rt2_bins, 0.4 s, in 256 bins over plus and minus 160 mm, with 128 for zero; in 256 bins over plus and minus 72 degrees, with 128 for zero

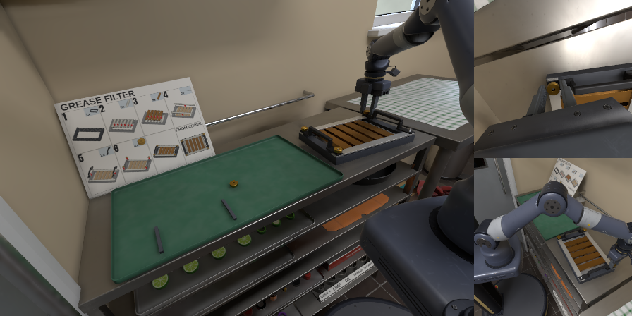R 644 -188 55, -1 0 -100, -95 -30 1, 29. Base. Camera -127 449 417, 85 -9 -52, -17 -98 -10

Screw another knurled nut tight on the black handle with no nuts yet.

0 128 128 128 129 128 214 187 128 128 128
